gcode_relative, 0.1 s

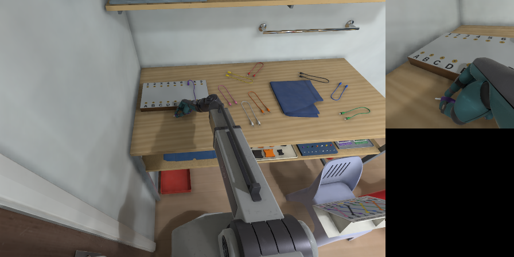R 684 195 862, -22 68 -70, 96 28 -3, 0, tips 16 39 122, 16 62 122, 7 33 76, -8 30 69, -17 31 61. Base. Head -5 53. Camera 28 165 1606, 60 -5 -80, -8 -100 0

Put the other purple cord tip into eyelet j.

G91 G1 X3.5 Y-7.2 Z10.9 A0.1 B-0.8 C-2.2 S0.0
